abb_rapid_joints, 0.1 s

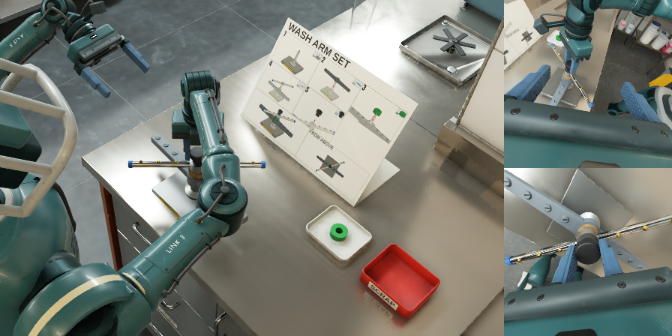R joints 87 -5 -85 55 85 -93 -166, 522 72 152, 0 1 -100, 72 -69 0, 34. L joints 39 56 -12 99 -59 84 -45, 454 236 308, 13 -91 -40, -98 -17 6, 110. Torso joints 483. Base. Camera -105 -645 1202, 50 43 -75, 72 -69 7
T_ROB_R: MoveAbsJ [87.4,-5.5,-84.6,55.1,84.8,-92.8,-166.1], vmax, fine, tool0;
T_ROB_R: g_MoveTo 34.1;
T_ROB_L: MoveAbsJ [39.5,55.9,-12.1,99.3,-58.6,83.6,-45.2], vmax, fine, tool0;
T_ROB_L: g_MoveTo 110.0;
Set_torso [482.9];
Set_base [0.0,0.0,0.0];

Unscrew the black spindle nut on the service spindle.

T_ROB_R: MoveAbsJ [87.2,-5.5,-84.2,54.3,85.4,-92.9,-166.8], vmax, fine, tool0;
T_ROB_R: g_MoveTo 49.1;
T_ROB_L: MoveAbsJ [39.5,55.9,-12.2,99.2,-58.7,83.6,-45.2], vmax, fine, tool0;
